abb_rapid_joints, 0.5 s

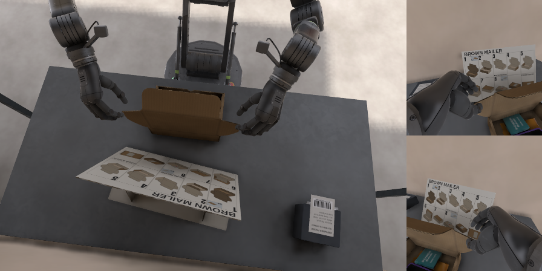R joints 60 41 -48 87 60 -54 48, 627 -171 1021, 13 54 -83, 99 -7 11, 30, tips 15 24 125, 21 69 125, 4 69 125, -13 69 122, -27 72 109. L joints 47 26 -21 88 47 -69 37, 625 169 1022, 14 -54 -83, -99 -8 -12, 30, tips 15 -24 124, 21 -69 126, 4 -69 125, -12 -70 122, -27 -71 109. Torso joints 325. Base. Camera 882 86 1655, -30 -2 -95, -12 99 1
T_ROB_R: MoveAbsJ [59.7,41.0,-48.2,86.9,60.2,-53.6,48.0], vmax, fine, tool0;
T_ROB_R: g_MoveTo 30.0;
T_ROB_R: Set_thumb [15.0,24.4,124.6];
T_ROB_R: Set_index [20.9,69.2,125.3];
T_ROB_R: Set_middle [3.9,69.5,125.2];
T_ROB_R: Set_ring [-12.8,69.4,121.9];
T_ROB_R: Set_little [-27.1,71.9,109.2];
T_ROB_L: MoveAbsJ [47.2,26.4,-21.1,88.1,46.5,-69.3,36.5], vmax, fine, tool0;
T_ROB_L: g_MoveTo 29.7;
T_ROB_L: Set_thumb [14.9,-24.3,124.5];
T_ROB_L: Set_index [20.9,-68.7,125.6];
T_ROB_L: Set_middle [4.0,-69.2,125.2];
T_ROB_L: Set_ring [-12.4,-69.5,121.8];
T_ROB_L: Set_little [-27.3,-71.4,109.4];
Set_torso [325.1];
Set_base [0.0,0.0,0.0];

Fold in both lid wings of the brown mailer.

T_ROB_R: MoveAbsJ [56.4,38.1,-49.6,86.5,54.8,-50.7,50.9], vmax, fine, tool0;
T_ROB_R: g_MoveTo 17.7;
T_ROB_R: Set_thumb [15.1,31.5,124.7];
T_ROB_R: Set_index [20.9,63.2,125.4];
T_ROB_R: Set_middle [3.9,63.5,125.2];
T_ROB_R: Set_ring [-12.9,62.3,122.0];
T_ROB_R: Set_little [-27.2,65.9,109.2];
T_ROB_L: MoveAbsJ [44.3,23.8,-23.0,86.8,43.2,-65.3,36.8], vmax, fine, tool0;
T_ROB_L: g_MoveTo 17.6;
T_ROB_L: Set_thumb [14.9,-30.3,124.5];
T_ROB_L: Set_index [20.9,-61.6,125.7];
T_ROB_L: Set_middle [4.0,-63.2,125.3];
T_ROB_L: Set_ring [-12.4,-63.6,121.8];
T_ROB_L: Set_little [-27.4,-65.5,109.5];
Set_base [-0.1,0.0,0.0];
